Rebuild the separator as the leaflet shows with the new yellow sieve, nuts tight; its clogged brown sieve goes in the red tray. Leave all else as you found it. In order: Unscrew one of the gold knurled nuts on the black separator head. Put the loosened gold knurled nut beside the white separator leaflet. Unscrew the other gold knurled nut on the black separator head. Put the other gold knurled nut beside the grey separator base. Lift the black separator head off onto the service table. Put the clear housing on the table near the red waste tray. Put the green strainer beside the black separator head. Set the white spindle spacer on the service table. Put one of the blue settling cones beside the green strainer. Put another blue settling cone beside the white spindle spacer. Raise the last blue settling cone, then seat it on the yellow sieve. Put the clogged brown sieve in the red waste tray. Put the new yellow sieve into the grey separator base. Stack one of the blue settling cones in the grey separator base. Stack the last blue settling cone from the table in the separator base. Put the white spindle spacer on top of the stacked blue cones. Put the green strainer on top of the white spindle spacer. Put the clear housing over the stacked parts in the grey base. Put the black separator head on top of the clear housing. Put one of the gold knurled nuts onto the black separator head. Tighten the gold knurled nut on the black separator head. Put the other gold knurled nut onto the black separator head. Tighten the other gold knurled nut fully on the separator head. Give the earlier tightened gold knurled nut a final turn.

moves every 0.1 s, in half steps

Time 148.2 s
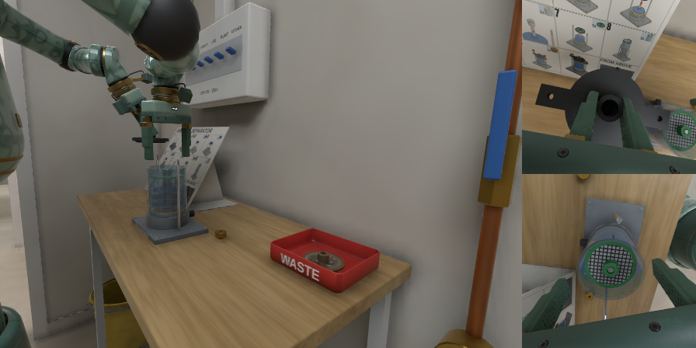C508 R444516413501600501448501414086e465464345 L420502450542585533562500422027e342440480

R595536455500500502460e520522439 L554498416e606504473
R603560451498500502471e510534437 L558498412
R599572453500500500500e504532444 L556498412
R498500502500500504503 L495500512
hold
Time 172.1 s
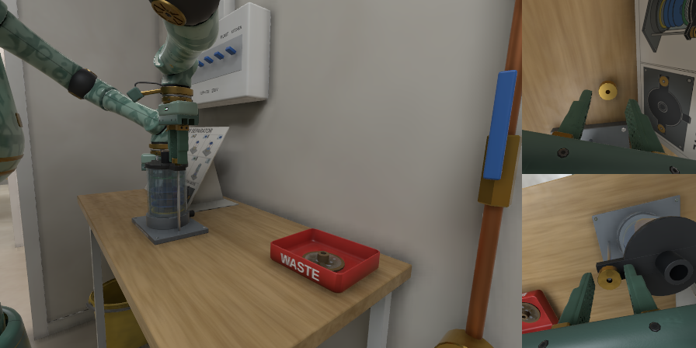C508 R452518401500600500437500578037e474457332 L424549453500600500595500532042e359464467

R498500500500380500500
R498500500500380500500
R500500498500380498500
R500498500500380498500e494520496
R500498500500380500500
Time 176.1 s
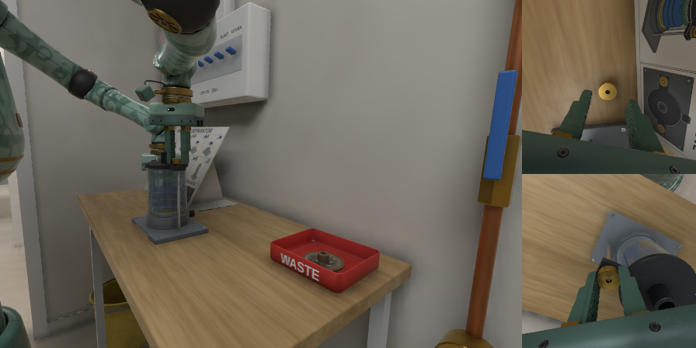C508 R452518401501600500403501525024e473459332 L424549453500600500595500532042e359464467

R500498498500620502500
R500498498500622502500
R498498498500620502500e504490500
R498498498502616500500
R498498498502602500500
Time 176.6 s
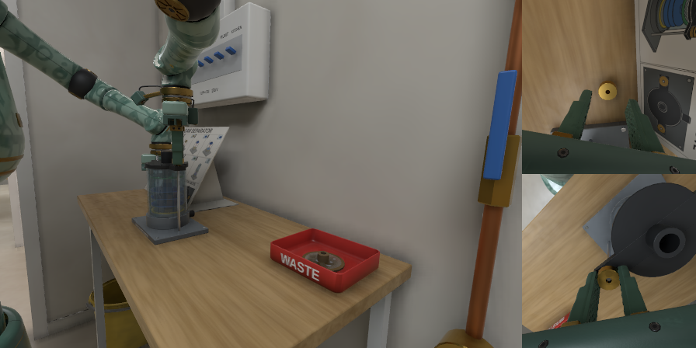C508 R452518401501600500480501598024e475455333 L424549453500600500595500532042e359464467

R498498498502580502500
R498498498502546502500
hold
R498498500500502500500
hold
hold
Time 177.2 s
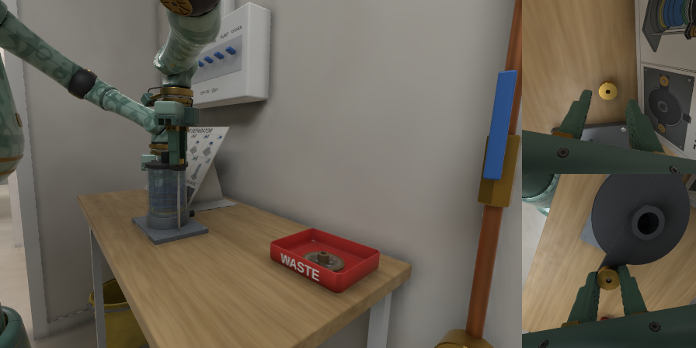C508 R452518401500600500518500598024e475453333 L424549453500600500595500532042e359464467

R498498500500474500513
R498498498500446500500
R500498498500416500500
R500500500500392500500e496518494
R500500500500382500500
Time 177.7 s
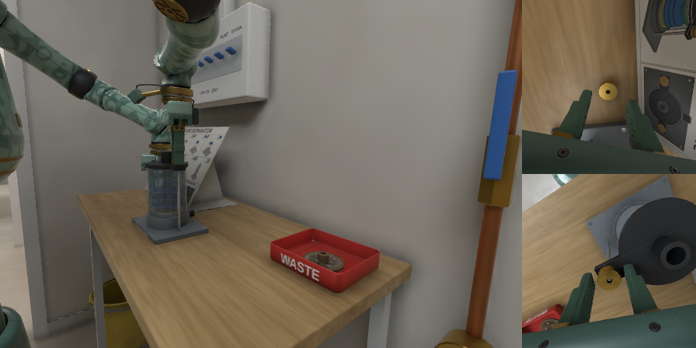C508 R452518401500600500451500587037e475456333 L424549453500600500595500532042e359464467

R500500500500380500500
R500500498500380498500
R498500500500380498500
R500500500500380500500e494518494
R500500500500380500500
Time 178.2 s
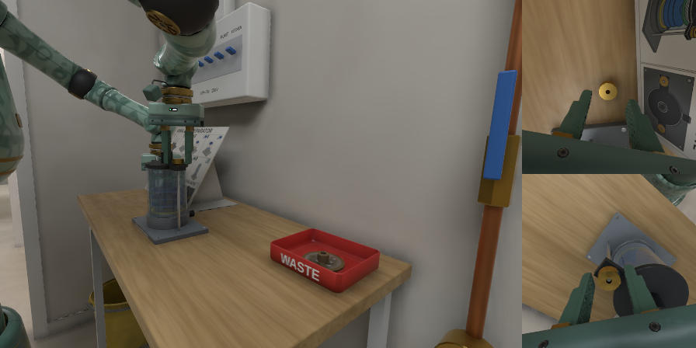C508 R452518401500600500400500493037e473460332 L424549453500600500595500532042e359464467

R500498498500380498500
R498498500500380498500
R500500500500380500500e492518497
R500500500500384500500
R500500498500406500500
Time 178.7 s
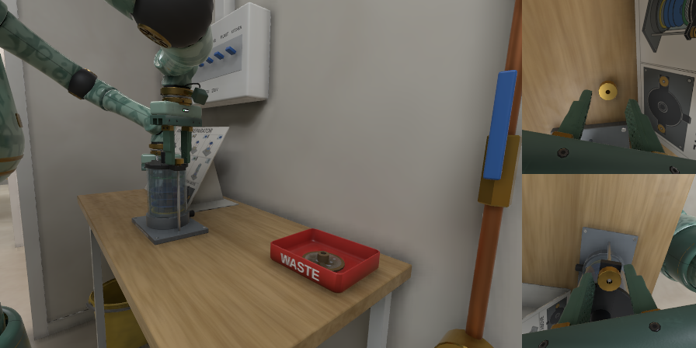C508 R452518401500600500460500408037e471463331 L424549453500600500595500532042e359464467

R500498498500436498463
R500500498500486500500
R498500500500534500500
R498500500500574500500
R498500500500598500500e504494500
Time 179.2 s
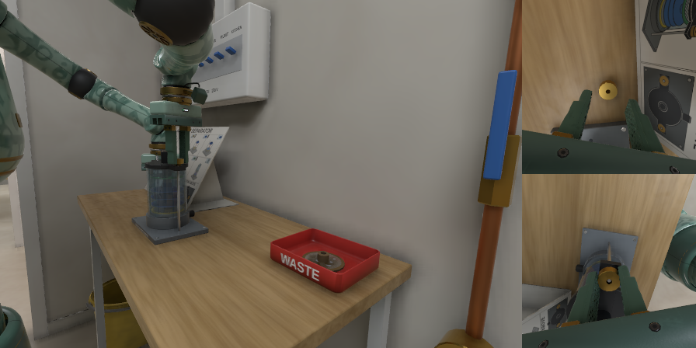C508 R452518401500600500443500418024e472463332 L424549453500600500595500532042e359464467

R498500500500608500500
R498500500500610500500
R500500500502610500500
R500500500502608500500
R500500500500608500500e502494502
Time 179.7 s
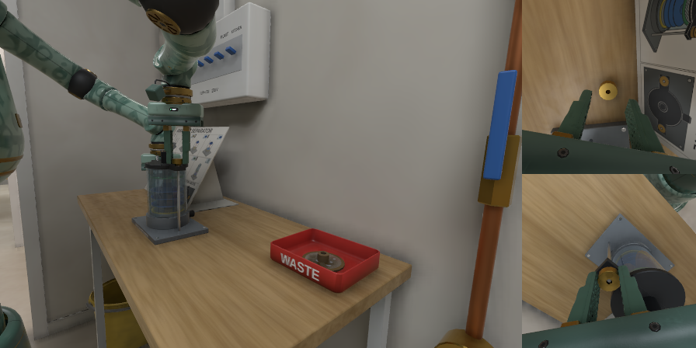C508 R452518401500600500400500496024e473459332 L424549453500600500595500532042e359464467

R500500500500610500500
R500500502500608500500
R500500502502608500500
R500500500502610500500
R502500500500606500500
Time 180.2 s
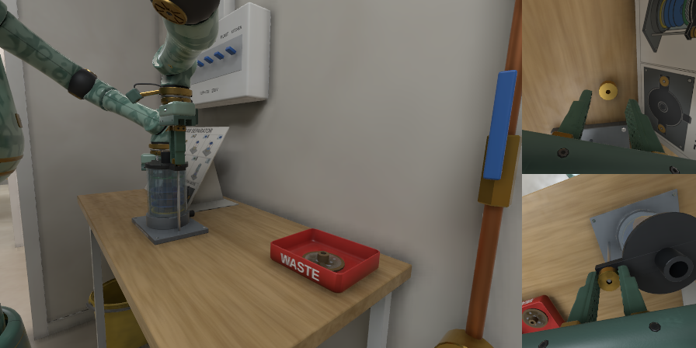C508 R451518401500600500452501588024e474456333 L424549453500600500595500532042e359464467

R502500500500586500500
R502500500502562500500e500500498
R502500500502534500500
hold
hold
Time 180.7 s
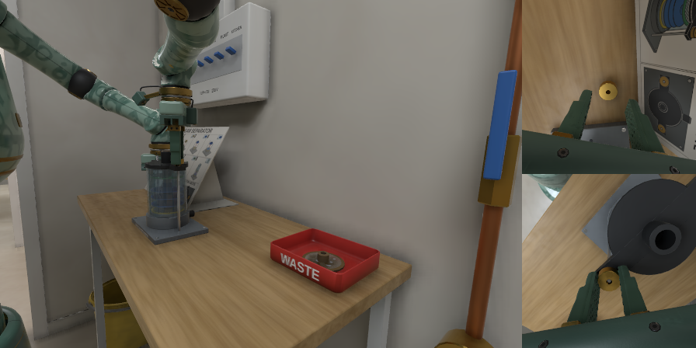C508 R451518401500600500489500599024e475455333 L424549453500600500595500532042e359464467

L500510500
L498522500
L498532498
L498536498
L500532500
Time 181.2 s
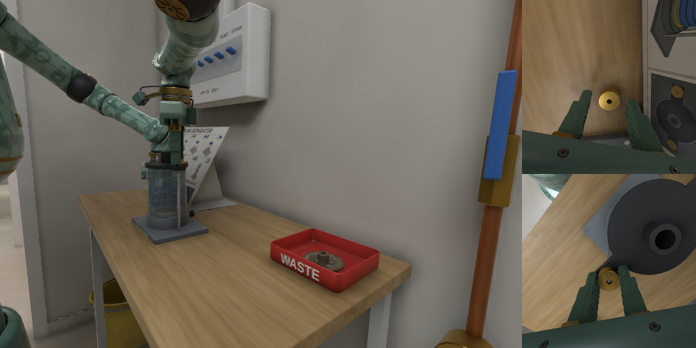C508 R451518401500600500490500599024e475455333 L423557453500600500595500532042e360468464

L500520500
L500510500
R502500500500500500514 L500504500502500500460
L500500500502500500460
L500498498500500500475
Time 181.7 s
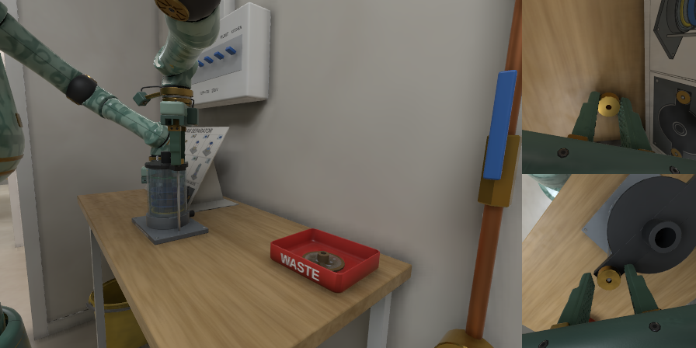C508 R452518401500600499490501599038e475455333 L424559453500600501595500532024e361469463

hold
R498496498
R500486498 L500490500
R500472498502496500500 L500478500
R502450496500486500500 L500460500
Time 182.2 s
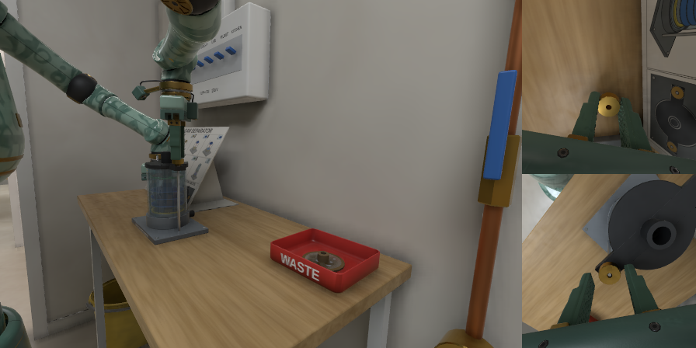C508 R452514401500600500487500599038e475453333 L424556453500600500595500532024e360468464

R507436491500468500500 L498442498500496502500
R517454483500436500500 L500424496500484502500
R524482474500408500500 L501414490498466500500
R528496470498394500500e504520466 L503416484498444500500
R528498470498392500504e502524466 L505426480500424502500
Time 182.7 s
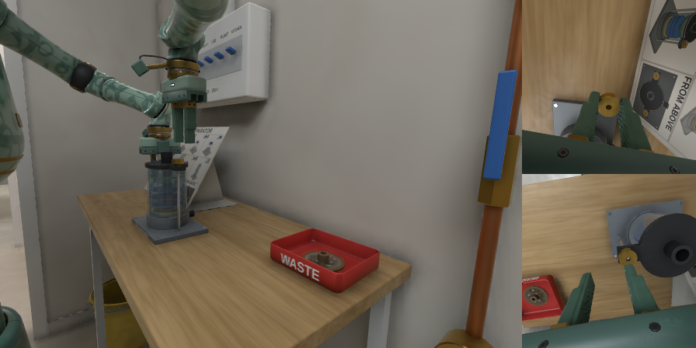C508 R457506395500600500424500565038e478450327 L424535451501600501580499560024e358459470

R528500472500392498500e502522466 L505442480500414502500
R530500472500392498500e500518466 L505452478498412502500
R528500470500392498500e498518466 L505454478498412502500
R526500470500392500500e498518468 L506454476498412502500
R528500470500392498500e498518468 L504456476500412502500
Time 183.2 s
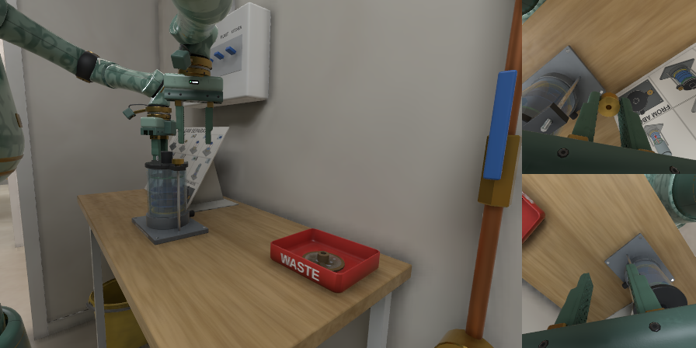C508 R465506387500600500405500470042e478456317 L426522445500600500510500599024e361450472

R530500472500392498500e496516470 L505456478500412502500
R528500472500392498500e494516472 L507456480500412500500
R528500470498392498500e494516472 L507456478500412500500
R528500470500392498500 L504460474500412500500
R528500472500392500500 L506462474498412500500
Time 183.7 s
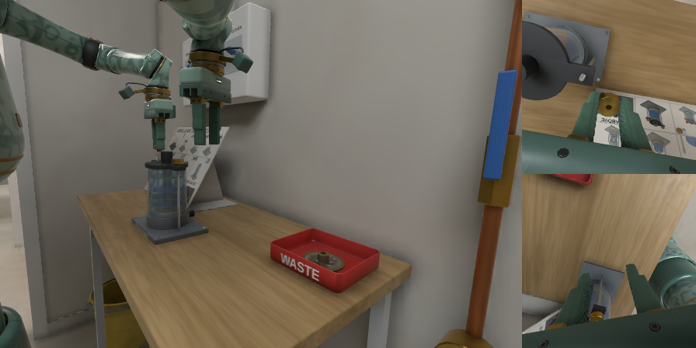C508 R472506380500600500465500406042e477460309 L427512439500600501440499580024e365440473

R528500472500392498500 L506466472498412502500
R528500472500392498500e490518475 L508470469500412502500
R528500470500392498500e488520477 L508478467500416500500
R526498472500398498500e491518479 L508484467500424500500
R521498479500420498500 L506492474500444500500
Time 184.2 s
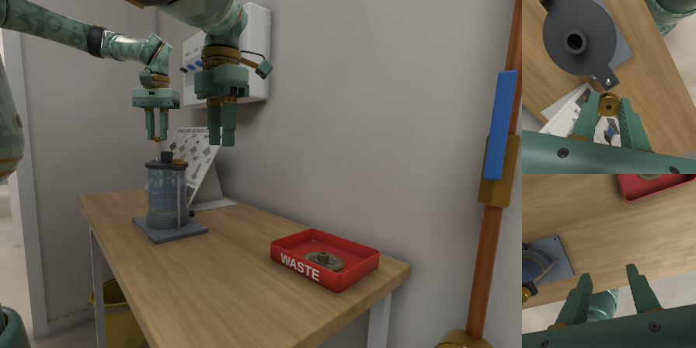C508 R480506372500600500565500424042e474465302 L430505430500600501400500510024e371432470

R513500485500446500500 L505496482500466500500
R506500494500472500500 L501498492500484500500
hold
hold
hold
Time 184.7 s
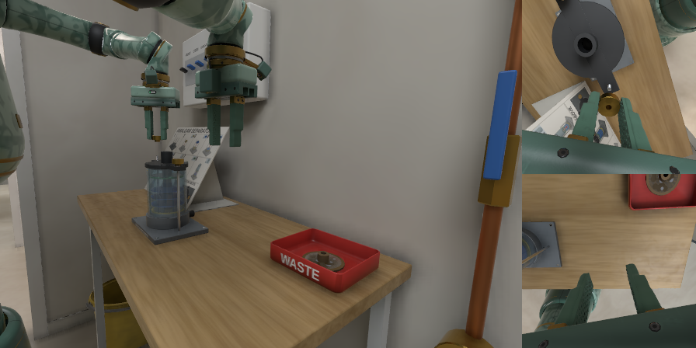C508 R482506371500600500578500437042e474466301 L430505429500600501400500499024e373430469

L498512500
L498526500
L498536500
L498538500498500498500
L498532500
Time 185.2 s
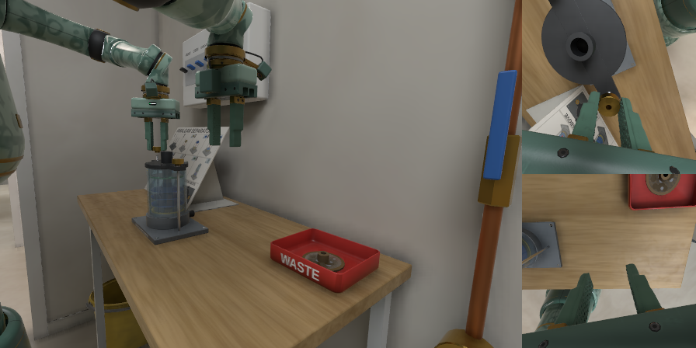C508 R482506371500600500578500437042e474466301 L430513429500600500400500499024e373435469

L500520500
L500510500
R500500498
hold
hold
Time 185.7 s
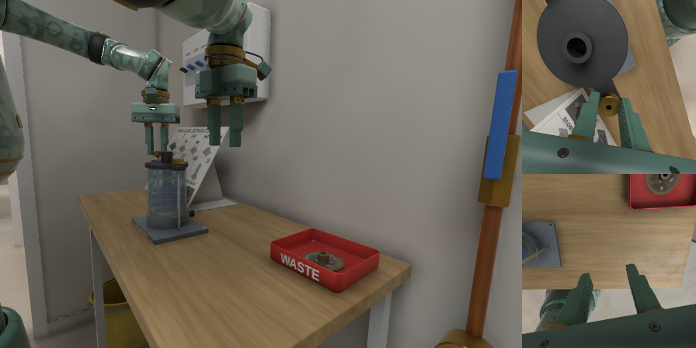C508 R482506371500600500578500437042e474466301 L430515429500600500400500499024e373437468

L498506500
L498510500500502500500
L500508500500522500500
L500504502502550500500
L500504502502580500500
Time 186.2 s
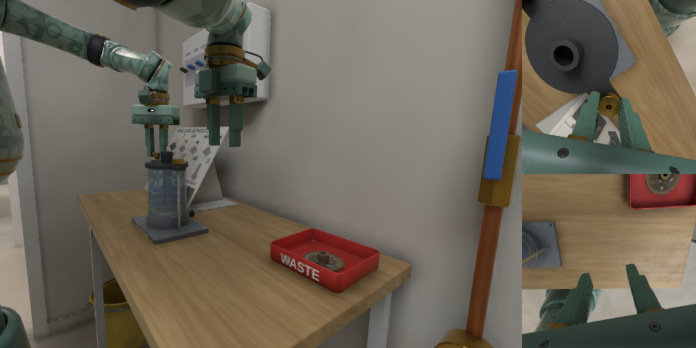C508 R482506371500600500578500437042e473466300 L430516429500600500401500516024e373439468

L500504502500604498500
L500504502500614498500
L502504500500616498500
L502504500500616498500
L502504500500616496500
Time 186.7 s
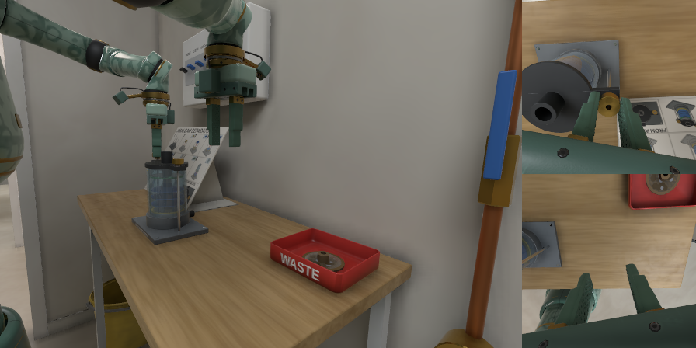C508 R481506371500600500578500437042e474466301 L430516429499600500462500592024e372443468

L502504500500616496500
L502504500500616498500
L502504498500616498500
L502504498500616498500
L502504498498616498500
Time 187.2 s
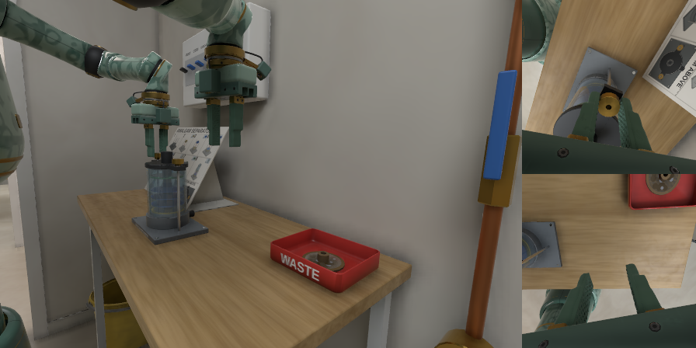C508 R482506371500600500578500437042e474466301 L430516429499600500571500571024e370447468

L502504498498616498500
L502504496500616498500
L502504496500616498500
L502504496498616498500
L500504496498618498500
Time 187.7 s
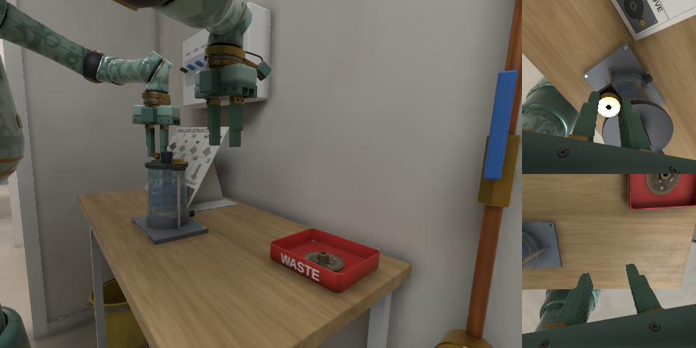C508 R482506371500600500578500437042e474466301 L430516430499600501596501472024e369451467

L500504496498618498500
L500504496498616498500
L500504496498616498500
L500504496498616498500
L498504498498616498500
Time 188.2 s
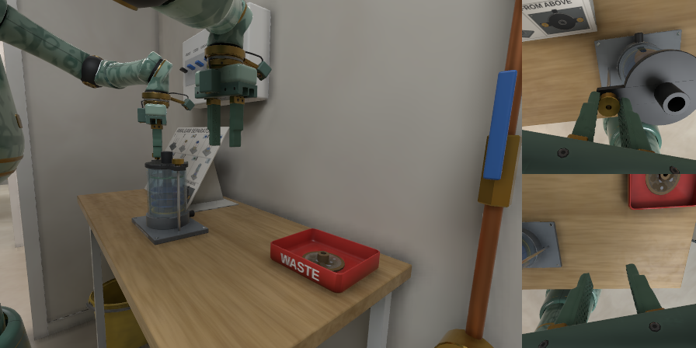C508 R482506371500600500578500437042e474466300 L430516429500600501521501402024e369455466

L498504498498616498500
L498504498498616498500
L498504498498614498500
L498504500498594500500
L498504500500566500500
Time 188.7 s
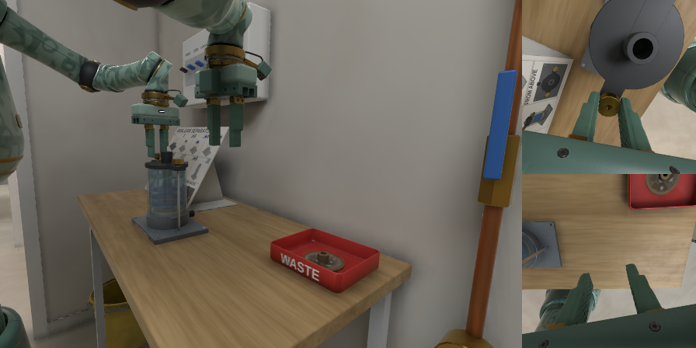C508 R482506371500600500578500437042e474466300 L430516429500600500432500427024e367459465

L498504500500536500500
hold
hold
L500500500
hold
hold
R500498500
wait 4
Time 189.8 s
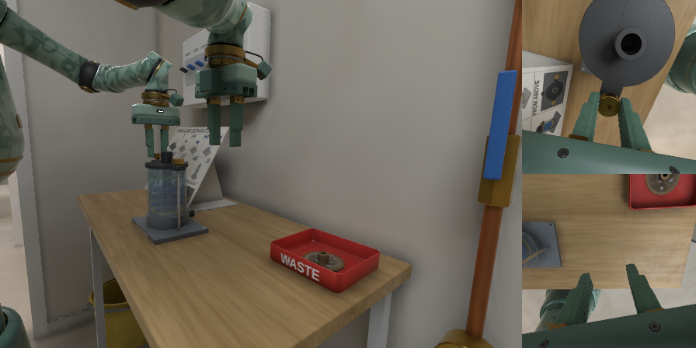C508 R482506371500600500578500437042e474466301 L430516429500600500425500434024e367459465

L500500500500496500513
L500502500500470500500
L498502500498438500500
L498502500500408500500
L498500500500390502500
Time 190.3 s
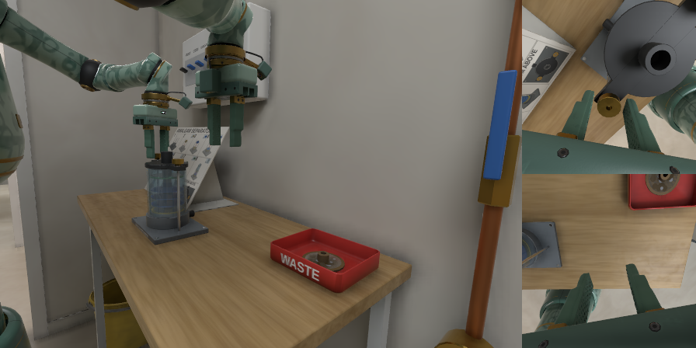C508 R482506371500600500578500437042e474466301 L430517429500600500469500405037e367458466

L500498498500382502500
L500498500500380500500
L498500498500380500500
L498498500500380502500
L500498500500380502500
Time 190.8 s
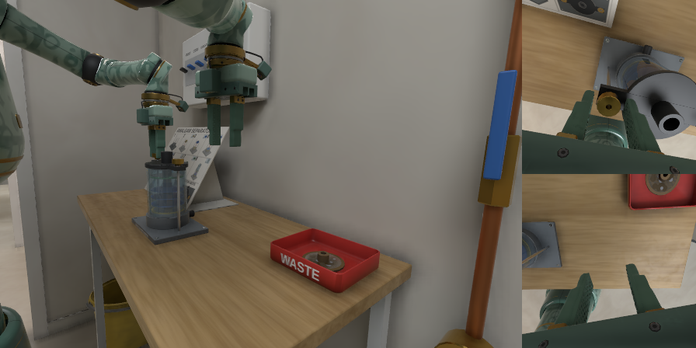C508 R482506371500600500578500437042e474466301 L430517429500600500572500431037e369453467

L500498500500380500500
L500498500500380500500
L498498500500380502500
L500498498500380502500
L500500498500382502500
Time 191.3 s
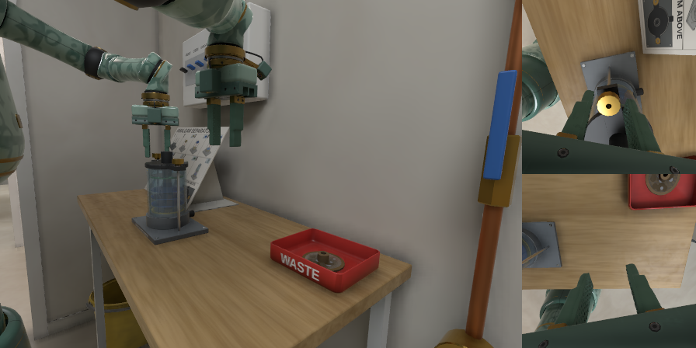C508 R482506371500600500578500437042e474466301 L430517429500600500597500524037e370448468

L500500500500380500500e502490502
L498498500500380500500
L498498500498380502500
L500498500498380502500
L500498498500380502500
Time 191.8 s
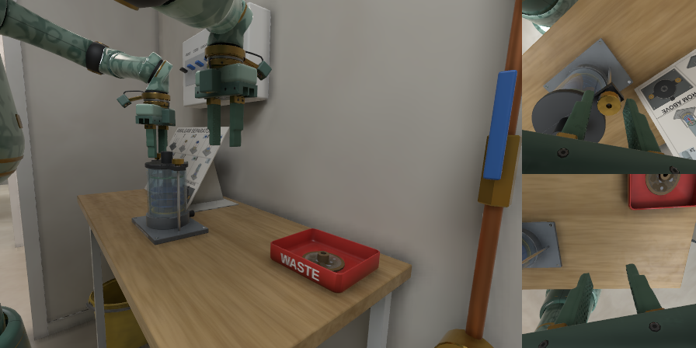C508 R482506371500600500578500437042e474466301 L430516429500600500509500600037e371444468

L498498498500382502500
L498498500500382500500
L500498500500380500500
L500498500500380502500
L500500498500382502500
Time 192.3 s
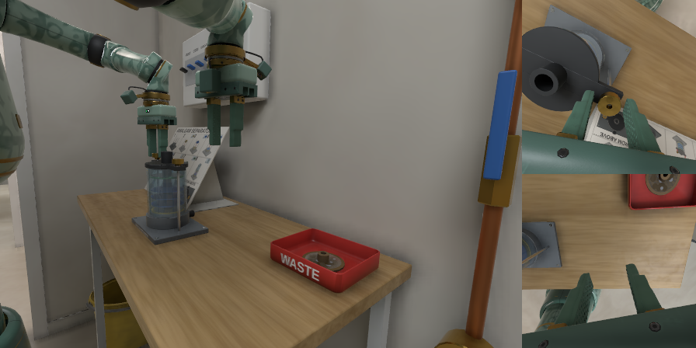C508 R482506371500600500578500437042e474466301 L430516429500600500415500552037e373439468

L500498498500398500500
L498498500500426500463
L498498500500486500500
L498500500500546500500
L500500498500590500500
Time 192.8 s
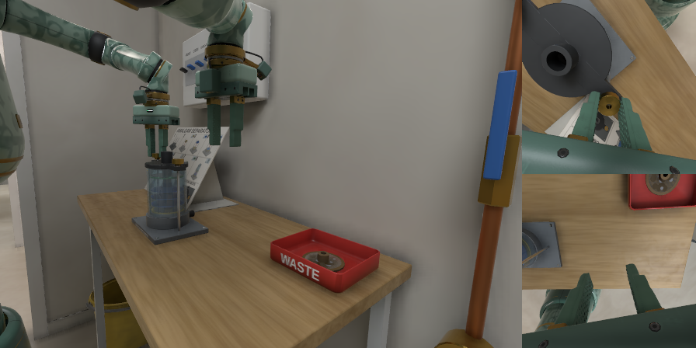C508 R482506371500600500578500437042e474466301 L430516429500600500407500537024e374437468

L500500498500612498500
L500500498498620498500
L500500498500620498500
L500500498500620498500
L502500498498620498500
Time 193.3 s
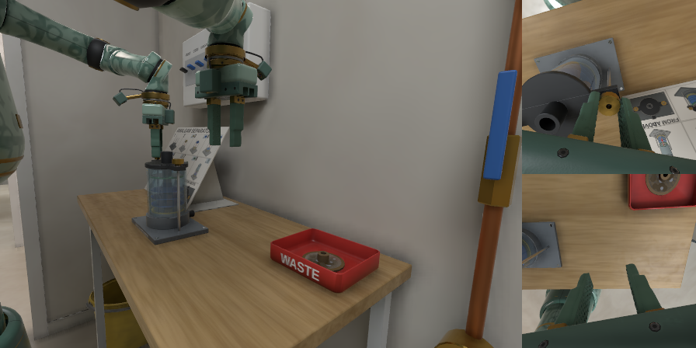C508 R482506371500600500578500437042e474466301 L430516429500600501492499600024e372442468

L502500498498620498500
L502500498498620498500
L502500498498620498500
L502500498498620498500
L502500498498620498500
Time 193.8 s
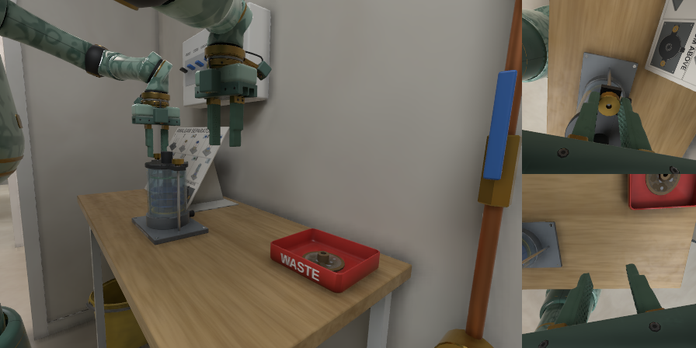C508 R482506371500600500578500437042e474466301 L430516429500600500586500551024e371446468

L500500498498620498500e492526497
L500500498498620498500
L500500498498620498500
L500500498498620498500
L500500498500620498500
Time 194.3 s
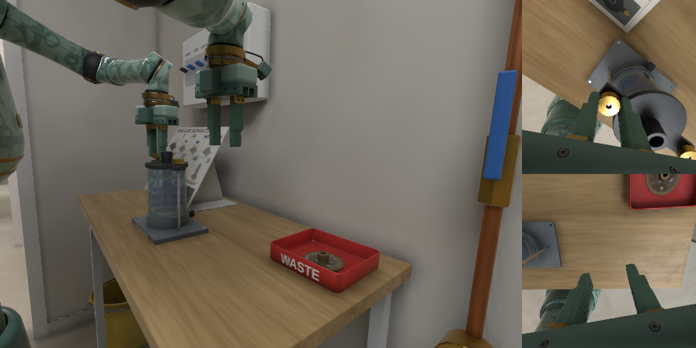C508 R482506371500600500578500437042e474466301 L430516429499600500589501454024e369452467

L500500498498620498500
L500500498498620498500
L500500498498620496500
L500500498498620498500
L500500498498620498500
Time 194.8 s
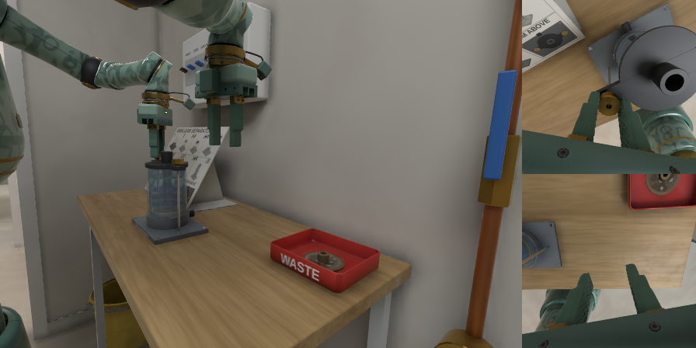C508 R482506371500600500578500437042e474466301 L430516429499600501486501401024e368456466

L500500498498618498500
L500500498498602498500
L500500498498580498500
L500500498498546498500
hold
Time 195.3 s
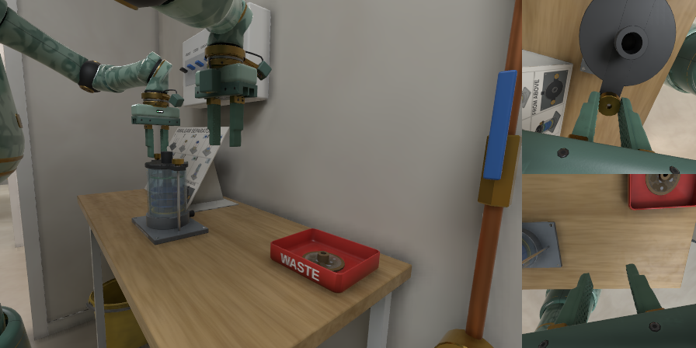C508 R482506371500600500578500437042e474466301 L430516429500600500425500434024e367459465

hold
hold
L500500500500468500513
L500500500500434500500
L500500500500408500500
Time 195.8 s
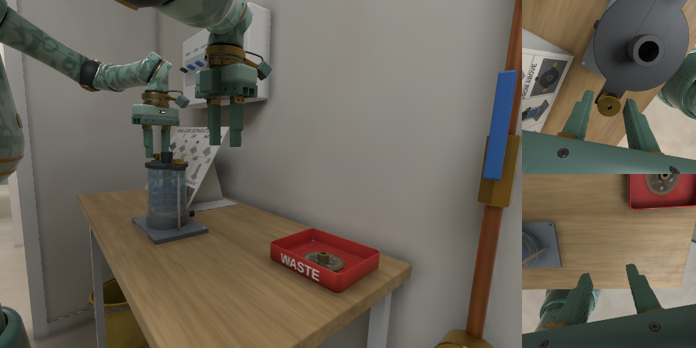C508 R482506371500600500578500437042e474466301 L430517429500600500450500414037e368458466

L498498500498390500500
L498498500500382500500
L500498500500380502500
L500500498500380502500
L500500498500380500500e502492502
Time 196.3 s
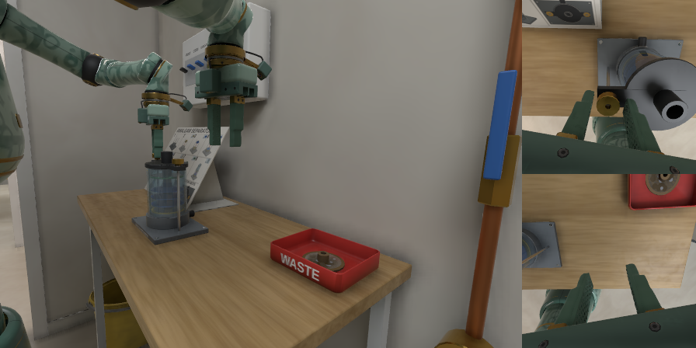C508 R482506371500600500578500437042e474466301 L430517429500600500554500416037e369454467

L498500500500380500500
L498498500500380502500
L500498500500380502500
L500500500500380502500
L500500500500380502500
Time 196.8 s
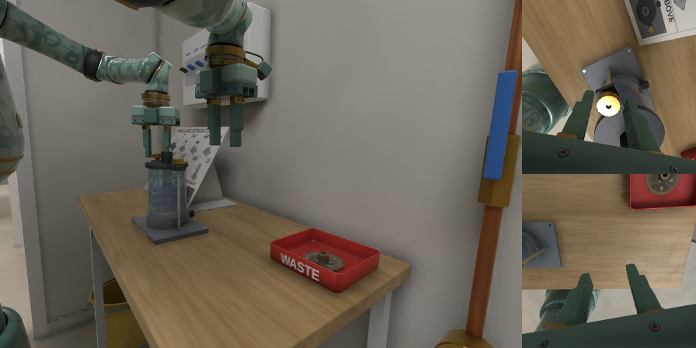C508 R482506371500600500578500437042e474466301 L430517429500600500600500501037e370450468

L500498498500380500500
L500498500500380500500
L498498500500380502500
L498498500500380502500
L498500498500380502500
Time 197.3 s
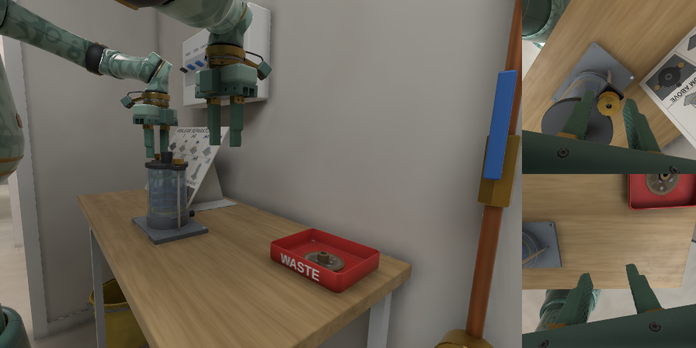C508 R482506371500600500578500437042e474466301 L430517429500600500532500595037e371445468

L500500498500380500500
L500498500500380500500
L500498500500382500500
L498500498498380500500
L500498500498380502500
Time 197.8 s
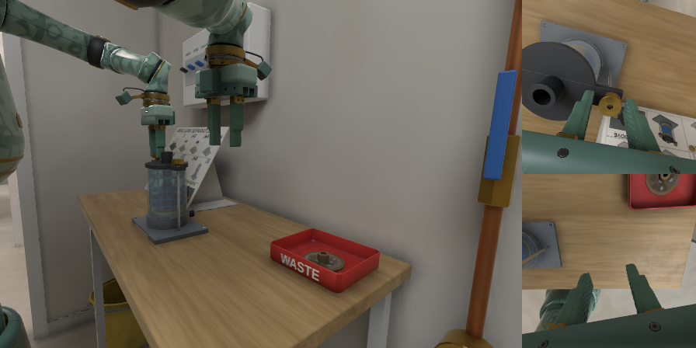C508 R482506371500600500578500437042e474466301 L430517429500600500428500570037e373440468

L498498500500384502500e504488500
L500498500500398500500
L498500500500424500463
L498500500500486500500
L500500498500548500500
